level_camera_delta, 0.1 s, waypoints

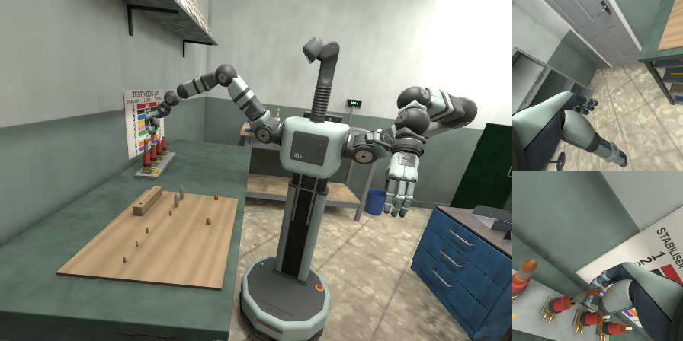R -489 264 1135, -2 100 1, -98 -2 18, 8, tips 13 28 105, 20 49 105, 5 50 105, -8 36 47. L 333 213 479, 0 100 0, 41 0 91, 81, tips 13 10 103, 18 -89 104, 3 -89 105, -11 -90 102. Base. Camera 455, 4 34 94, 99 -11 0

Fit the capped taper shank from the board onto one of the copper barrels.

R500504500500500500492t501512496i499494498m500494498r500499500 L500500500500500500500 B500500500
